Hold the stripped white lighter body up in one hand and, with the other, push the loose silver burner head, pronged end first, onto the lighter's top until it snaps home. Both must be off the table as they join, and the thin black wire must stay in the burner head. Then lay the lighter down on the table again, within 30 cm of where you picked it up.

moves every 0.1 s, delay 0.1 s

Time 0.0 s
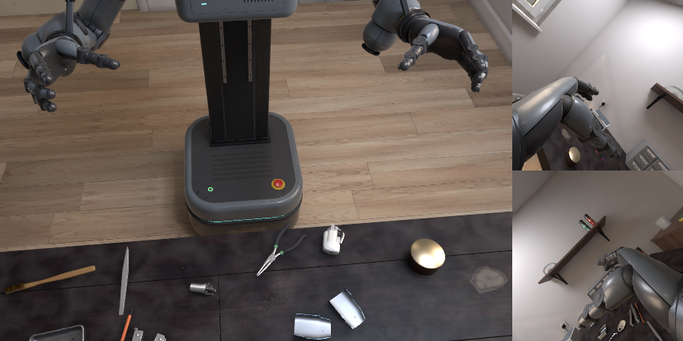C553 R430620384579490440440473425096t517487622i529606624m506607625r482607621e389682501 L577627399467502406407516533096t517513622i529394624m506393625r482393621e589673527

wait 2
Rr501490501
Rr504458495
Rr505437468
Rr504447448
Rr501475453
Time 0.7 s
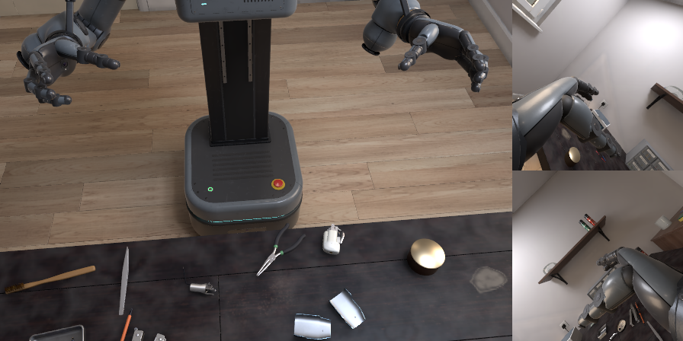C553 R430620384580490440440473425096t517487622i529606624m506607625r487552605e389682501 L577627399467502406407516533096t517513622i529394624m506393625r482393621e589673527

hold
Rr500500492
Rr500500497
hold
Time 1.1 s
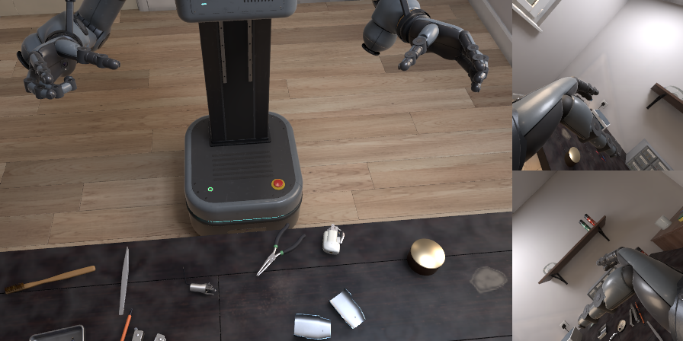C553 R430620384580490440440473425096t517487622i529606624m506607625r487540567e389682501 L577627399467502406407516533096t517513622i529394624m506393625r482393621e589673527

Lr501511502
Lr504542495
Lr505563468
Lr504553450
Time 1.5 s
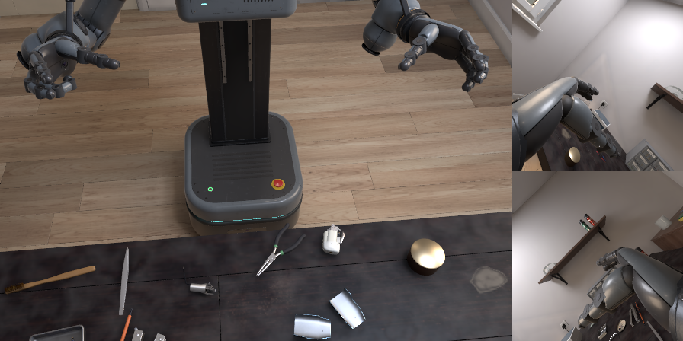C553 R430620384580490440440473425096t517487622i529606624m506607625r487540567e389682501 L577627399467502406407516533096t517513622i529394624m506393625r486435615e589673527

Lr501526455
hold
Lr500501493
Rt500501500 Lr500499495
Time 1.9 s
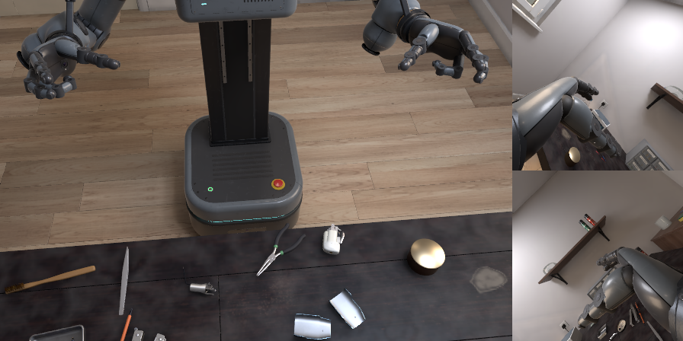C553 R430620384579490440440473425096t517487622i529606624m506607625r487540567e389682501 L577627399467502406407516533096t517513622i529394624m506393625r487461571e589673527

R500500500501500502500t500506502i499494501m500494500 L502500499501497500500t500494502i499506501m500506500e508493499
R500500499504499506500t500511502i499489501m500488500 L506500499502493500500t500489502i499511501m500512500e513489495
R503501496506498510500t500514502i499489501m500488500 L510501497503489500500t500488502i499511501m500512500e511494487
R505504493508498514500t500511500i499488500m500488500 L512503495504486500500t500488500i499512500m500512500e509500478
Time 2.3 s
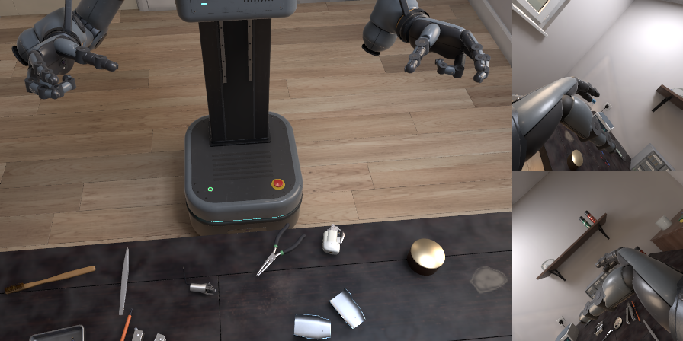C553 R430620383581500441444472422082t517497624i528596625m506597625r487540567e386680499 L580628398476505403404515524083t517503624i528404625m506403625r487459567e593670525

R508509489509498516500t500509499i499488500m500488500 L512505493506484500500t500490500i499511500m500512500e508502471
R511512486510498516500t500509499i499489500m500488500 L510507491507484501500t500491500i500504500m500505500e507503466
R514515483510498516500t500512500i499489500m500488500 L508508490508485502500t500496500i500504500m500505500e505503463
R516518480509498516500t500502500i500499500m500499500 L506510489509486503500t500497500m500503500e502503461
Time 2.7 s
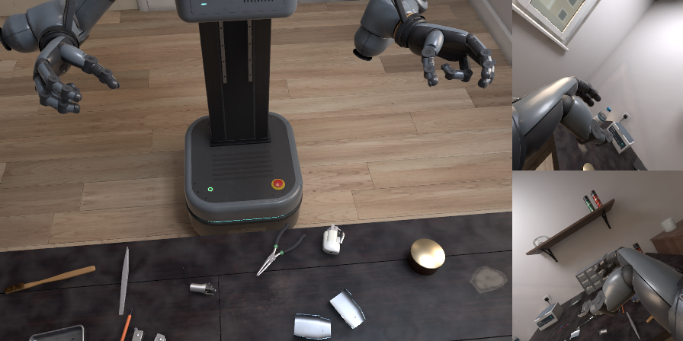C553 R435626377580527446453471417057t517509623i527582625m506583625r487540567e378673489 L585631394500514401401512502063t517493624i527413625m506413625r487459567e596672511

R518522478509498516500t500513499i500495499m500495499r500500499 L504512488510487504500t500498500e499503460
R519524476510498516500t500501500i500497500m500497500r500499500 L502515486511488504500t500486499i499507500m500507499r500500497
R521526475510498516500t500504500i500495500m500495500r500500501 L500516485512490505500t500500499i500501500m500501500r500501500
R523528473510498516500t500501500i500499500m500499500r500500501 L497517484512491505500t500491499i500506499m500505499r500500499
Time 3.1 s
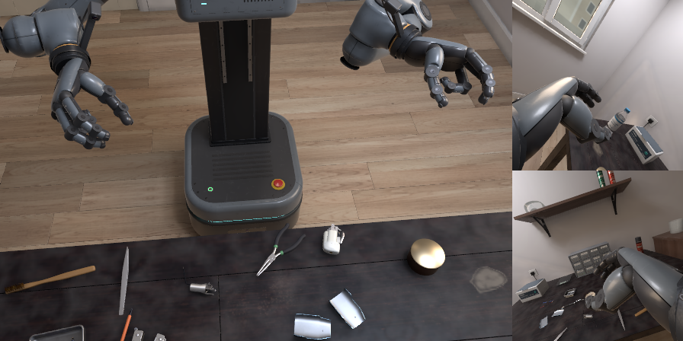C553 R444637367572553454463473411046t517515623i526577625m506578624r487540567e374664474 L587638389516531406401507486050t517485624i527419625m506419624r487460565e594673494

R524529472509498516500t501518497i499492499m500493498r500501498 L495518483512492505500t500506500i500497500m500497501r500500502
R525530471509498516500t500501500i500499500m500498500r500500499e511487456 L493518482513494506500r500500501e489500464
R525532471510498517500t500506500i500496500m500496500e518491456 L491519482514495507500r500500501
R526533472510497516500t499493501i500503500m500502501r500500501 L489520481515496507500i500499500m500499500
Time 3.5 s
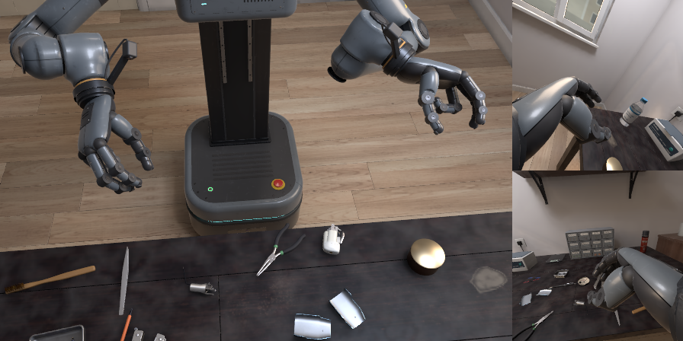C553 R454652354557575466472479406036t517522623i526574624m506574624r487540566e378658455 L584647381521550416403502477057t517490624i527416625m506416625r487460567e589674478

R526533472509497516500 L487520480515498506500
R525533473509498516500i500502500 L485520480515499506500
R524532474509498516500 L485520480515499506500e477501472
R523532475509497516500 L483521480515501506500e459511473
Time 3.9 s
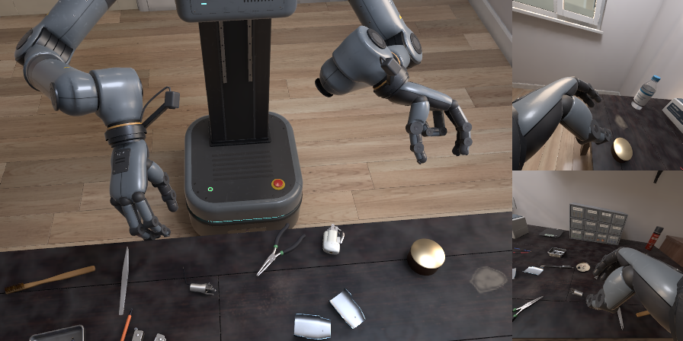C553 R463667343538590480479487403041t516519623i526575624m506576624r487541567e390654438 L578657373518570430403499474058t517490624i527416625m506416625r487460567e580674464

R522532478509497516500 L481521480516502506500e446515476
R520531480509498516500 L479520480516503505500e446508477
R517529483508498514500 L478519481516504504500e452501479
R515527486507498512500 L477520482516505504500e458496480
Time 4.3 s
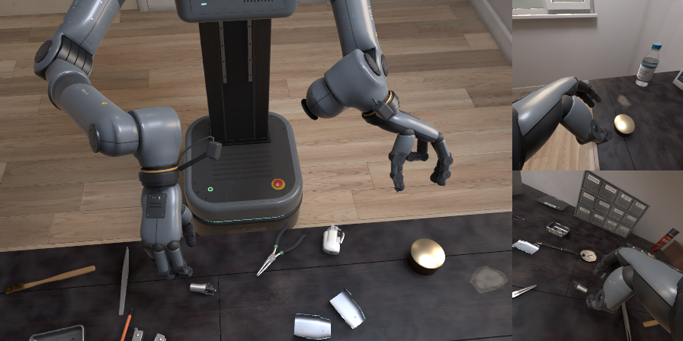C553 R470681334516599494484497401041t516518623i526575624m506576624r487541567e406650426 L568666364509586449402497478058t517490624i527416625m506416625r487460567e557677454

R512523490504498508500 L478517485514506504500e466493484
R507518495501499504500e511494494 L482513488512505503500e475492488
R503513498500500501500e502495497 L486509492509504501500e483492490
R501508499 L490506494506503501500e489495494
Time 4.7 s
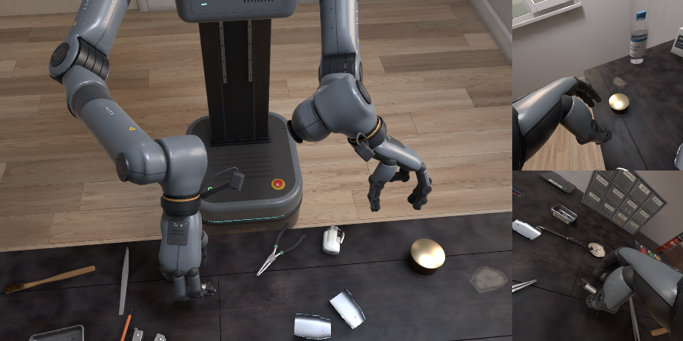C553 R473690331508600499486500401041t516518623i526575624m506576624r487541567e412648422 L560673359502594466401497485058t517490624i527416625m506416625r487460567e546674448

R501504500 L494503497503502501500e494497496
L498501499e498499499
hold
hold
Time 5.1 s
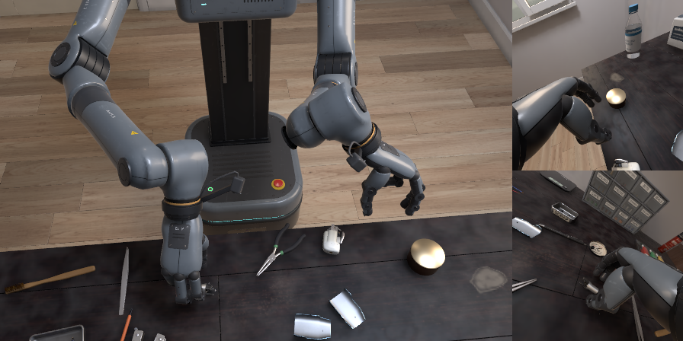C553 R474691331508600499486500401041t516518623i526575624m506576624r487541567e412648422 L558674359501595469401496487058t517490624i527416625m506416625r487460567e544673447

hold
R500501499500501500500
R500503498500503500500
R500504497500504500500
R501504498
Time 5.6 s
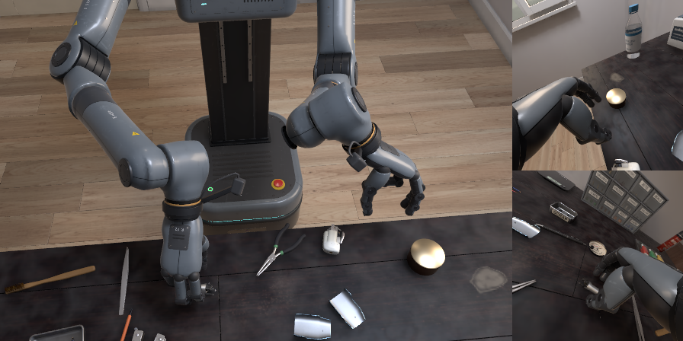C553 R474692330508600499483500401041t516518623i526575624m506576624r487541567e414648422 L558674359501595469401496487058t517490624i527416625m506416625r487460567e544673447

R500504499
R499505500
R499505501
R500505501
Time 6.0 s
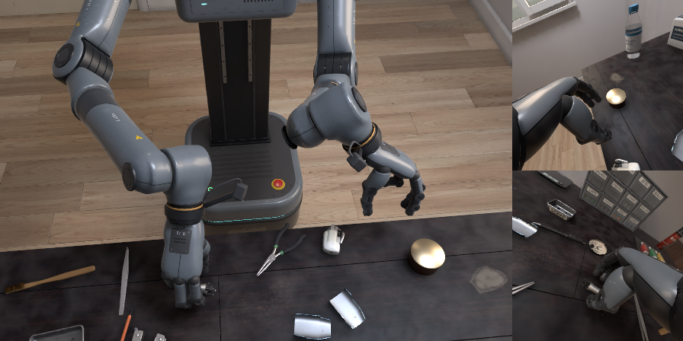C553 R474694330508600499482500402041t516518623i526575624m506576624r487541567e414649422 L558674359501595469401496486058t517490624i527416625m506416625r487460567e544673447

R500505500
R500505500
R500505500
R500505500
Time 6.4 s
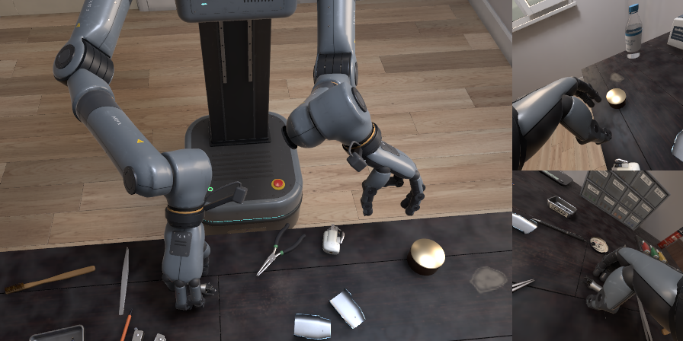C553 R474696330508600499482500402041t516518623i526575624m506576624r487541567e414649422 L558674359501595469401496486058t517490624i527416625m506416625r487460567e544673447

R501505500
R501505501
R500499501m500500501
hold
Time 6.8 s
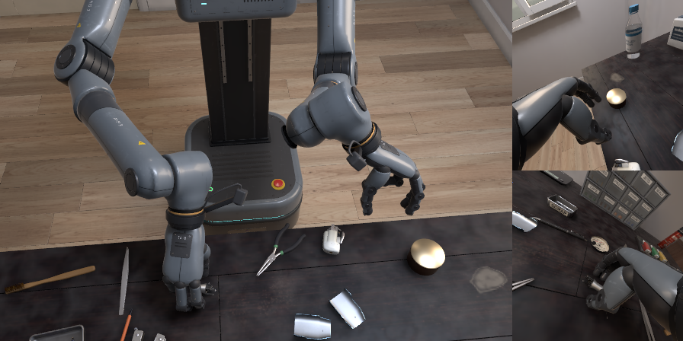C553 R474697330508600498482499402041t516519623i526575624m506576624r487541567e414649423 L558674359501595469401496487058t517490624i527416625m506416625r487460567e544673447

hold
hold
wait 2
Rt500505500i500496500m500495500
R500501499
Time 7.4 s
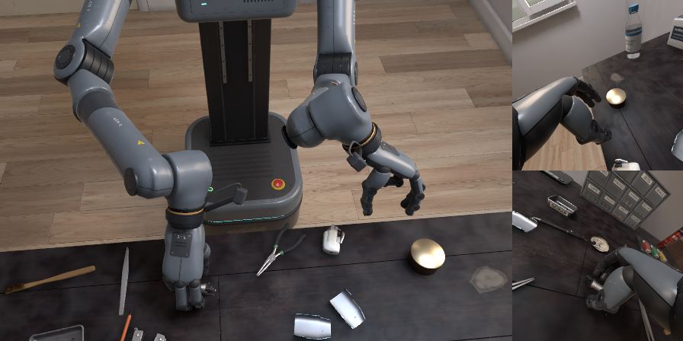C553 R474696330508600498482500402039t516519623i526575624m506575625r487541567e414649422 L558674359501595469401496486058t517490624i527416625m506416625r487460567e544673447

Ri500496500m500495500
R500501499t500503500i500496500m500495500
Rt500503500i500496500m500495500
Rt500503500i500496500m500495500
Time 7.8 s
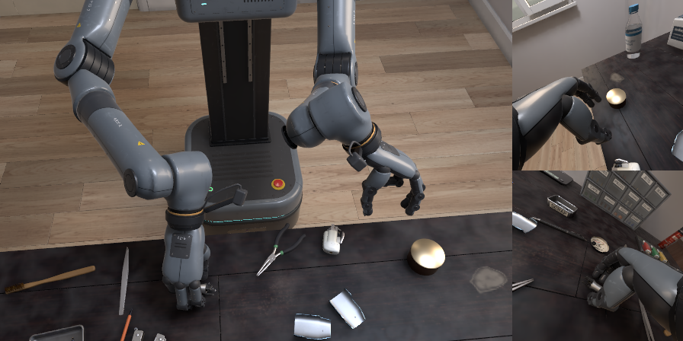C553 R473697329508600498482500402028t516524623i526569624m506569625r487541567e414649422 L558674359501595469401496486058t517490624i527416625m506416625r487460567e544673447

Rt500503500i500496500m500495500
Rt500503500i500496500m500495500
Rt500504500i500496500m500495500
Ri500496500m500495500
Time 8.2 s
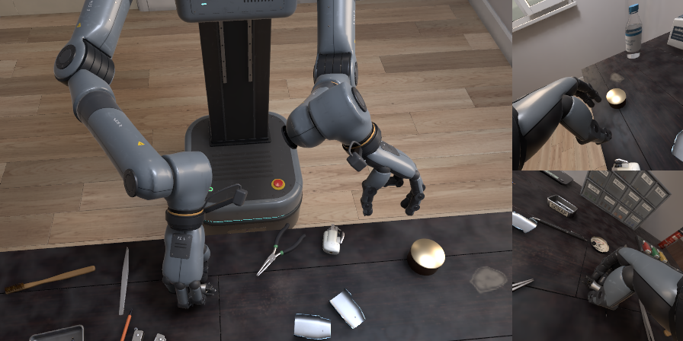C553 R474697329508600498482500402020t517527623i525565624m506563624r487541567e414649422 L558674359501595469401496486058t517490624i527416625m506416625r487460567e544673447

Rt500504500i500496500m500495500
Rt500504500i500496500m500495500
Rt500504500i500496500m500495500
Rt501500500i500499500m500500501
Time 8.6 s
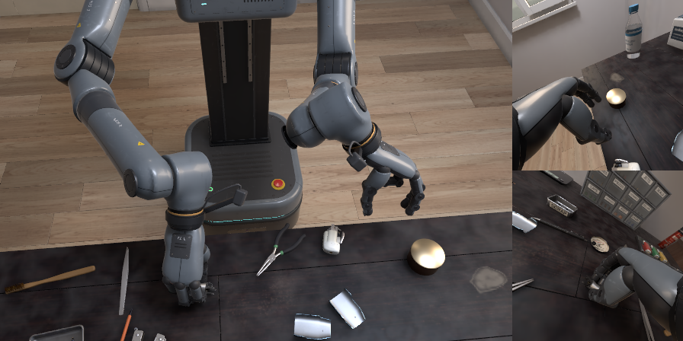C553 R473697329508600498482500402013t517530624i525561625m506558625r487541567e414649422 L558674359501595469401496487058t517490624i527416625m506416625r487460567e544673447

Rt501506498i500498499m500498499r500500499
Rt501513496i500495498m500495497r500500497
Rt502519494i499492497m500492496
Rr500500497
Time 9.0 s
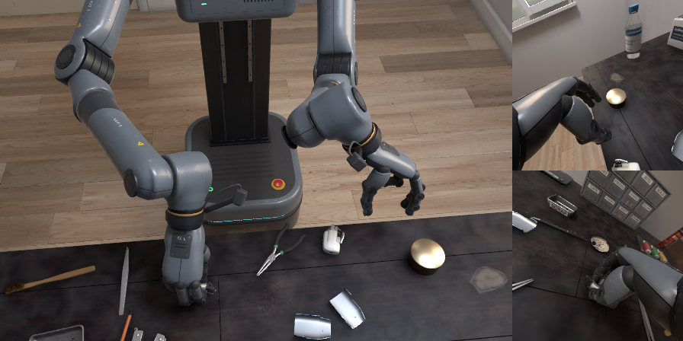C553 R473697330508600498482500402010t517532623i525560624m506558624r487541564e414649422 L558674359501595469401496487058t517490624i527416625m506416625r487460567e544673447

Rt501514496m500493497r500500497
Rt501512496i500494498m500494497
R500497500r500500497
R500491500r500500497
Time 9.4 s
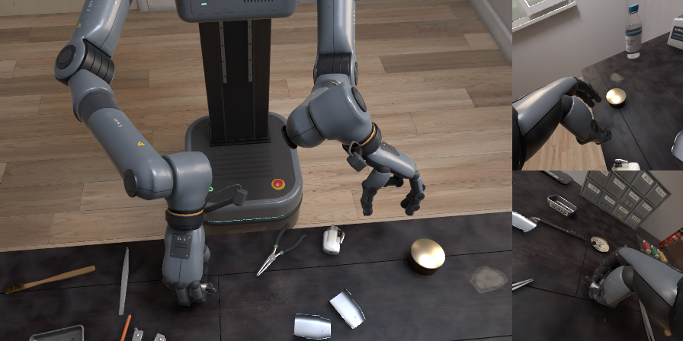C553 R473696330508600499482500402010t517532623i525560624m506558624r487541561e414649422 L558674359501595469401496487058t517490624i527416625m506416625r487460567e544673447

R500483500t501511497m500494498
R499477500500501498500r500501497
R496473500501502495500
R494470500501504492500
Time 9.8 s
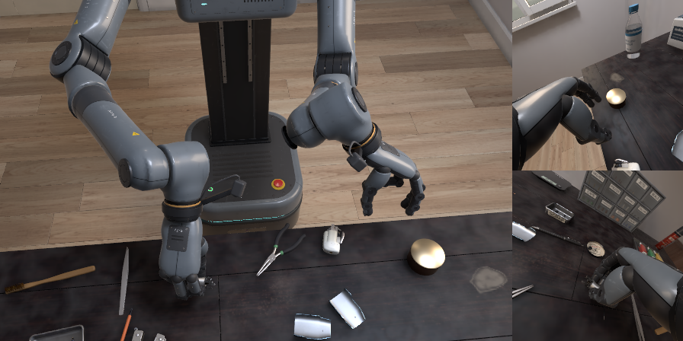C553 R473687330512599499481501402010t517532623i525560624m506557624r487541558e412646422 L558674359500595469401496486058t517490624i527416625m506416625r487460567e544673447

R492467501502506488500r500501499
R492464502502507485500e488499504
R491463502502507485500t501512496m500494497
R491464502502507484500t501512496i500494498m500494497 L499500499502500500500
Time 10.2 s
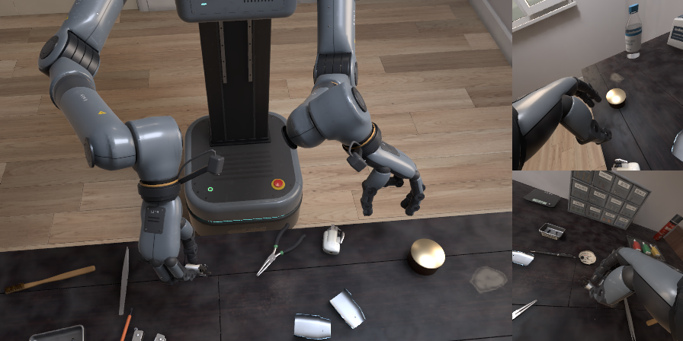C553 R470671330532595499472508404000t518541621i524555623m506553622r486542557e407645423 L558674359500595469401496487058t517490624i527416625m506416625r487460567e544673447

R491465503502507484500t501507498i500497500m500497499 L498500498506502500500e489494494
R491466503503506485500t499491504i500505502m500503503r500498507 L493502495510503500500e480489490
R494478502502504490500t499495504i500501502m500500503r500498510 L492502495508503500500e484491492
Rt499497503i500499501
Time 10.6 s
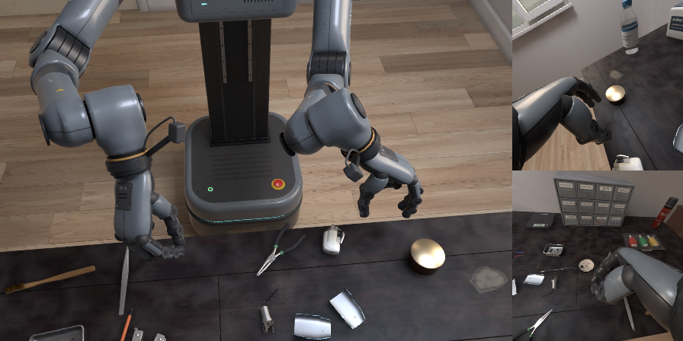C553 R467658331551586498466518408001t517538623i524557624m506553624r487540562e403643424 L556675357500598480401497490058t517490624i527416625m506416625r487460567e538669443

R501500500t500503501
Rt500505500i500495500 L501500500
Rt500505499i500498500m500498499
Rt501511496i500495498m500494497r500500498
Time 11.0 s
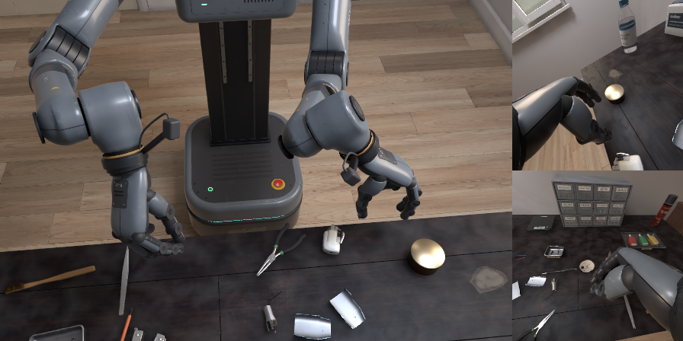C553 R467658331551586498466518408000t517541624i524554625m506552625r487540566e403644424 L556675357500598480401497490058t517490624i527416625m506416625r487460567e538669443

Rt502513495i500494497m500493497r500500497
Rt501504498i501504501m500496498
Rt500483503i502521504m500488482r500500499
Rt498464503i504538503m500488464r500500501
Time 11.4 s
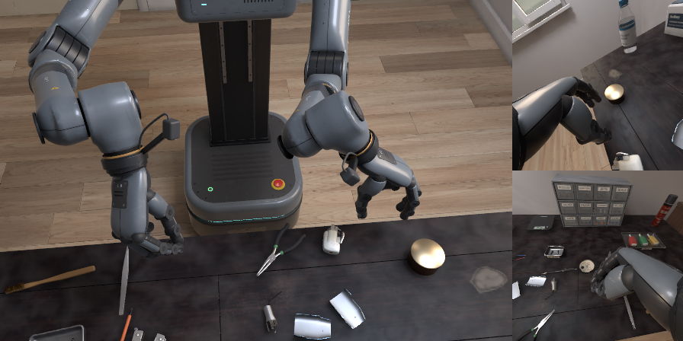C553 R467658331551586498466518408000t517540623i525559626m506547621r487540564e403644424 L556675357500598480401497490058t517490624i527416625m506416625r487460567e538669443

Rt497451499i504538500m500496456r500500503
Rt501464498i503528497m500503471
Rt502476496i502518496
Rt501488497m500502497
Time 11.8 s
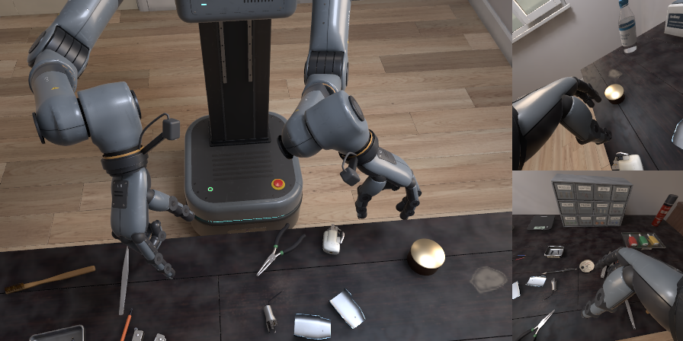C553 R467658331551586498466518408060t517494624i528600625m506542578r487540566e403644424 L556675357500598480401497490058t517490624i527416625m506416625r487460567e538669443

Rt500493498m500502497
hold
hold
R501499500497498502500t500511502i500496501
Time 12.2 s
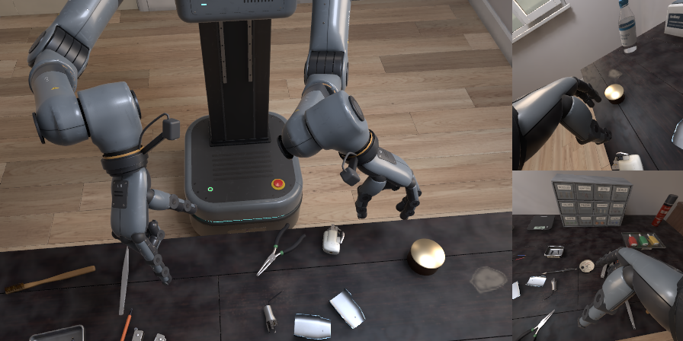C553 R467658331551586498466518408071t517487622i529605624m506544575r487540567e403644424 L556675357500598480401497490058t517490624i527416625m506416625r487460567e538669443

R502498500494495504500t500517502i499491501
R503499501492492506500t500517501i499489501
R504500500489490507500t500511500i499488500
R506501499488489508500t500510500i499489500
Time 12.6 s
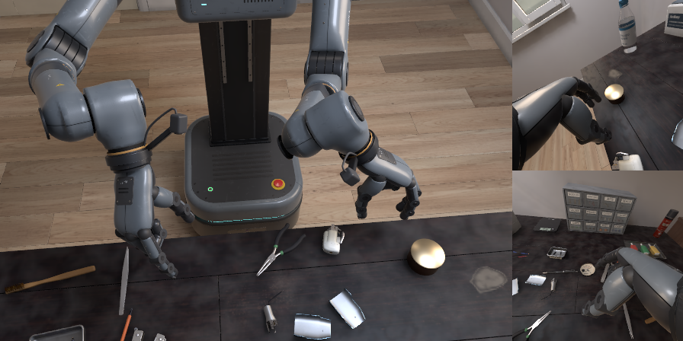C553 R468658331544590492476504403047t517505624i528593625m506544575r487540567e401644425 L556675357500598480401497490058t517490624i527416625m506416625r487460567e538669443

R508501499488489508500t500513500i499489500
R510502499489489508500t500515500i499489500
R510503498489489508500i499489500
R511504498489489508500t500502500i499489500
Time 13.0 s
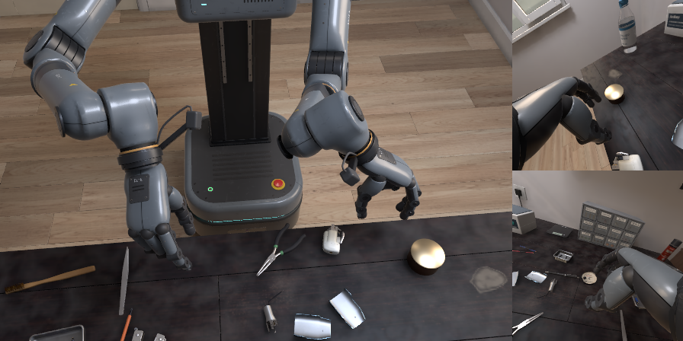C553 R472658330534592483493484401025t517520624i526579625m506544575r487540567e400645426 L556675357500598480401497490058t517490624i527416625m506416625r487460567e538669443

R511505498489489508500t500500499i500496499
R512505498489489507500t500497500i500498500
R512506498489488507500t500499500i500498500
R513507497489488508500t500506500i499491499m500500499r500500499e503507501
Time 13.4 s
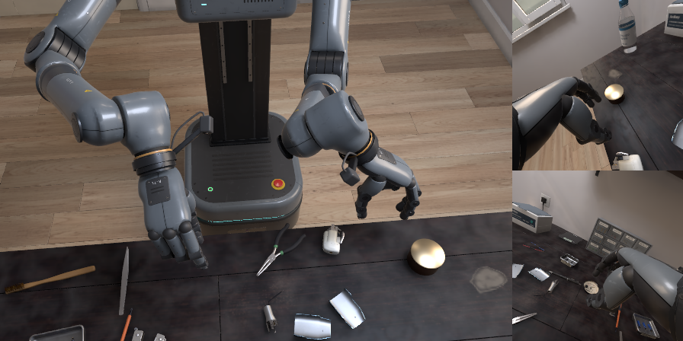C553 R477661328527592472513468406023t517519624i526573625m506544575r487540567e400646427 L556675357500598480401497490058t517490624i527416625m506416625r487460567e538669443

R513507497489489508500t500502500i500498500m500501500r500499500e503506501
R514507497489488507500t500505499i500496499m500500499r500500499e501498499
R513507497489488508500t500499500i500503500m500500501r500500501e498491498
R513508497490488508500i500502500e498489497
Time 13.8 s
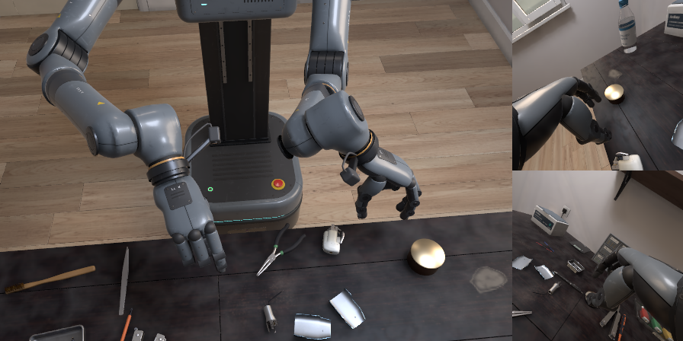C553 R483664326521590461534456417017t517523623i525568624m506544574r487540566e401645426 L556675357500598480401497490058t517490624i527416625m506416625r487460567e538669443

R513509497490488507500e499488496
R512509496490488507500e501488495
R513509498491487508500e502484494
R513510498492488508500e503472491
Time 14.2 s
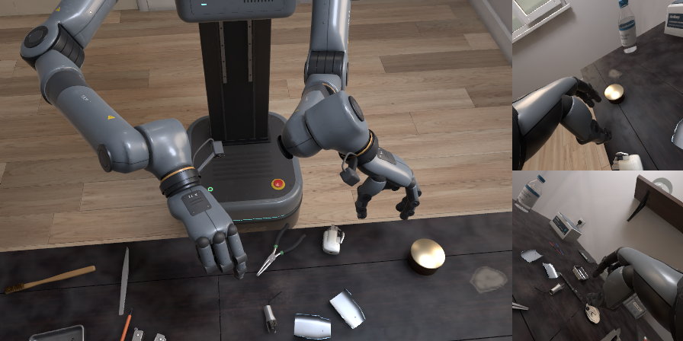C553 R489668325518586452554450432019t517521623i526571625m506544575r487540567e401639424 L556675357500598480401497490058t517490624i527416625m506416625r487460567e538669443

R512509498492489507500e506458488
R510509499493490506500e509451489
R505507499495492505500e513454490
R506508500497493504500e521454492 Le500500501
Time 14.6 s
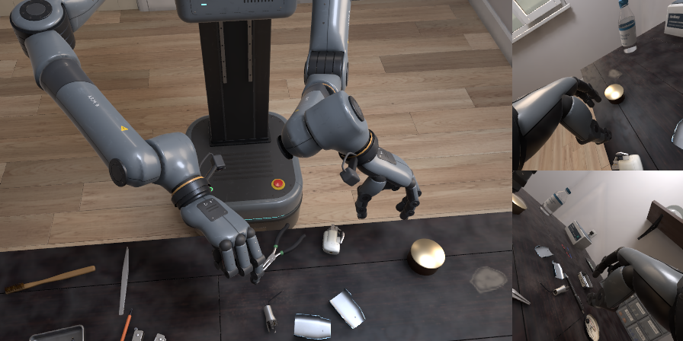C553 R493671323518582445568450447019t517521623i526571625m506544575r487540567e405620419 L556675357500598480401497490058t517490624i527416625m506416625r487460567e538669443

R504507499496493505500e530451493
R502507496494492507500e537456495
R504508496493490508500e536472496
R507510497492488509500e530488497
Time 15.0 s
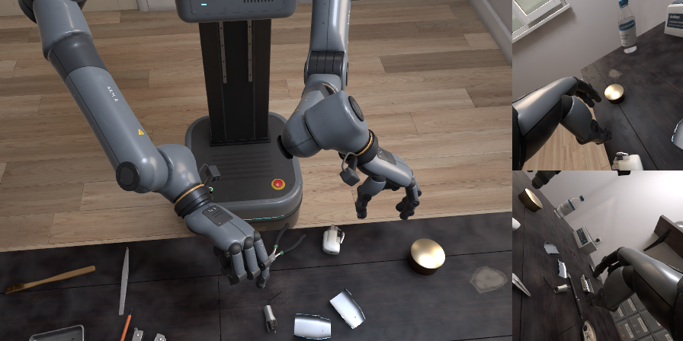C553 R496674322519578440579452461019t517521623i526571625m506544575r487540567e420603417 L556675357500598480401497490058t517490624i527416625m506416625r487460567e538669443

R508512497493487510500e523499497
R508512497493487510500
R509512498493487510500
R508512498493487510500
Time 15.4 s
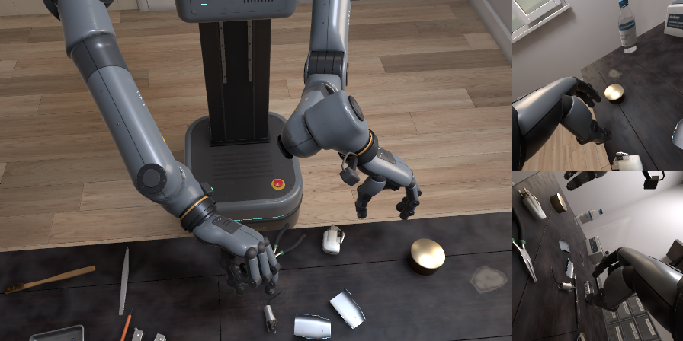C553 R500679320520574436591461484019t517521623i526571625m506544575r487540567e430604415 L556675357500598480401498490058t517490624i527416625m506416625r487460567e538669443

R507511497493487510500
R506511498494487511500
R506511498494488511500
R506511498495490508500
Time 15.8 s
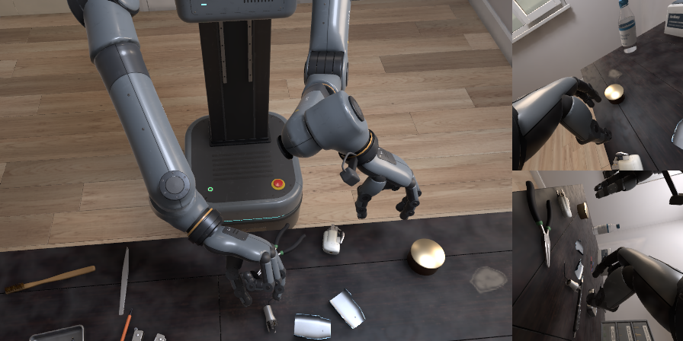C553 R503684319522570432597476506019t517521623i526571625m506544575r487540567e439608415 L556675357500598480401497490058t517490624i527416625m506416625r487460567e538669443

R505513498497493506500
R503514498498497503500
R503514498
R502510499
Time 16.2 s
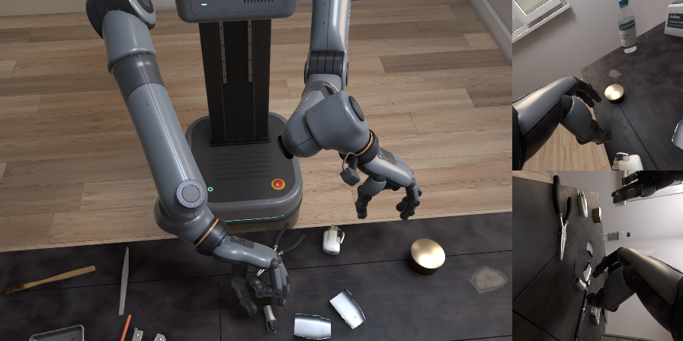C553 R505690318522569432597481513019t517521623i526571625m506544575r487540567e443614414 L556675357500598480401497490058t517490624i527416625m506416625r487460567e538669443

hold
hold
hold
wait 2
R501502501
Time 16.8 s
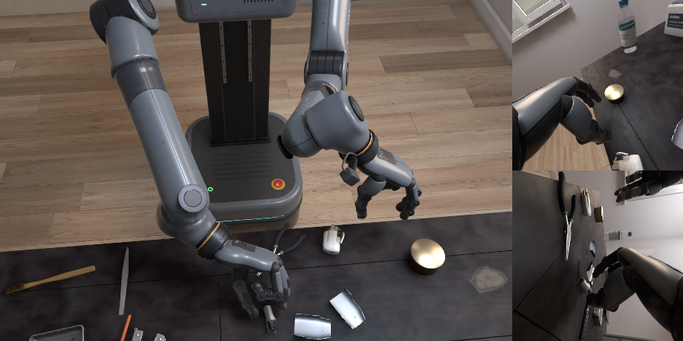C553 R505691318522569431597481513019t517521623i526571625m506544575r487540567e443615414 L556675357500598480401497490058t517490624i527416625m506416625r487460567e538669443

R502504502
R501505501
R500505500
R500505500
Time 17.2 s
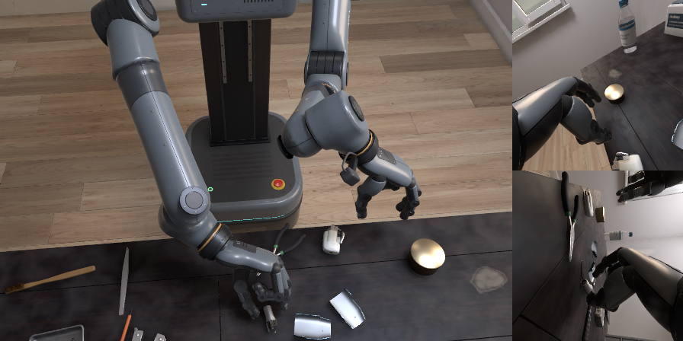C553 R505693319522569431597481513019t517521623i526571625m506544575r487540567e444617414 L556675357500598480401497490058t517490624i527416625m506416625r487460567e538669443

R500505500
R500505500
R500505501
R500504500
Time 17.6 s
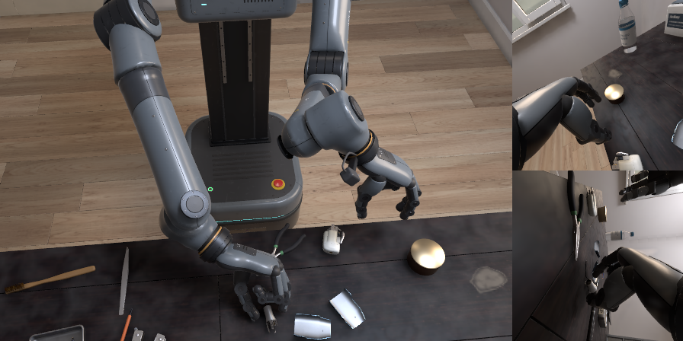C553 R505695319522569431597481513019t517521623i526571625m506544575r487540567e444619414 L556675357500598480401497490058t517490624i527416625m506416625r487460567e538669443

R500504500
R500505500
R500500500
R500499500
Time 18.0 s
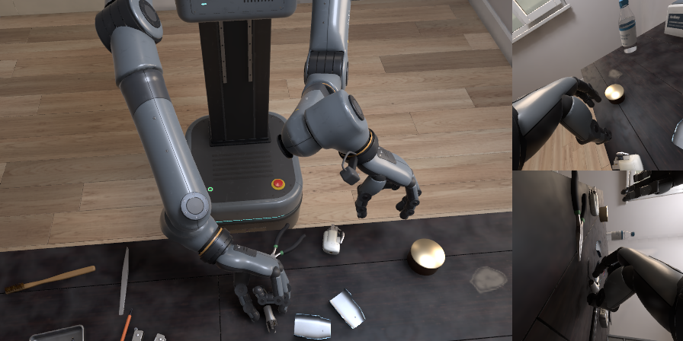C553 R505696319522569431597481513019t516522623i526571625m506544575r487540567e444619415 L556675357500598480401497490058t517490624i527416625m506416625r487460567e538669443

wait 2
Rt501500500
hold
Rt501502500i500499500
R500501500t500505500i499496500
hold
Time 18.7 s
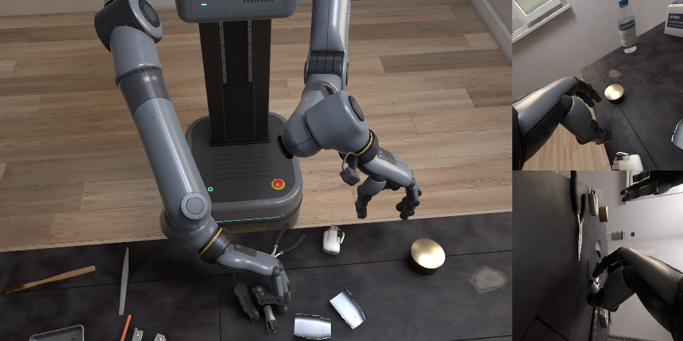C553 R505696318522569431597481513017t517523623i526570625m506544575r487540567e444619415 L556675357500598480401497490058t517490624i527416625m506416625r487460567e538669443

R500502500500499500500t500504500i499496500
R500502500t501504500i500496500
Ri500496500
R501502501t501504500i500496500
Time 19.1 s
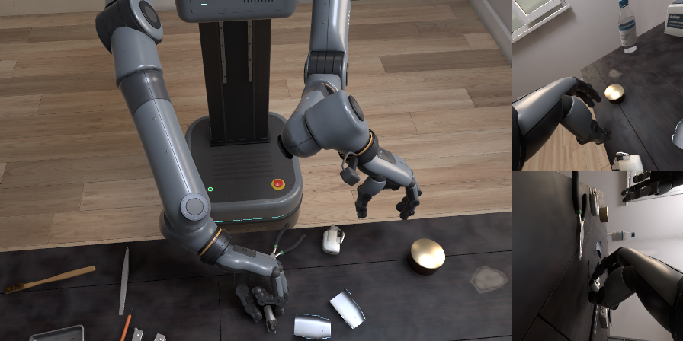C553 R505696318523569431597481513010t516527623i525564625m506544575r487540567e445620415 L556675357500598480401497490058t517490624i527416625m506416625r487460567e538669443

Rt501504500i500496500
R500502500t501504500i500496500
R500502500t501504500i500496500
Rt500504500i499495500
